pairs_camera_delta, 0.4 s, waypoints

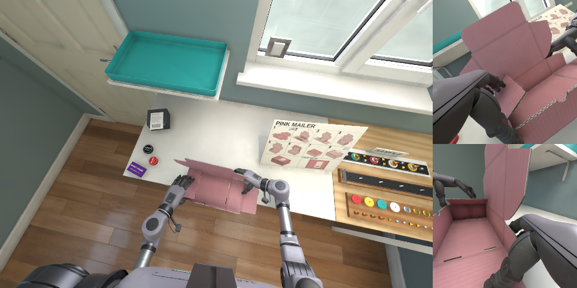R 114 215 814, -59 44 68, -56 -83 5, 96, tips 19 -12 122, 25 98 126, 5 106 125, -16 106 122, -40 102 103. L -144 230 747, 25 3 97, -31 95 5, 96, tips 15 14 122, 26 -106 124, 5 -106 125, -16 -106 122, -40 -102 103. Base. Head 7 69. Camera 1644, 0 -36 -93

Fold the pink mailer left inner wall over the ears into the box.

R: position x=-1 y=+3 z=+6 rotation rx=+2.4 ry=-1.0 rz=-0.7 grip=-12 thumb thumb_x=-17 thumb_y=+7 thumb_z=+0 index index_x=-1 index_y=-5 index_z=+1 middle middle_x=+0 middle_y=+0 middle_z=+0 ring ring_x=+0 ring_y=+0 ring_z=+0 little little_x=+0 little_y=+1 little_z=+0 | L: position x=+11 y=+4 z=+6 rotation rx=-5.0 ry=-4.7 rz=+10.5 thumb thumb_x=+1 thumb_y=-4 thumb_z=+1 index index_x=+0 index_y=+2 index_z=+0 middle middle_x=+0 middle_y=+0 middle_z=+0 ring ring_x=+0 ring_y=+0 ring_z=+0 little little_x=+1 little_y=+0 little_z=+1 | base forward=+0 left=+0 turn_left=+0.0
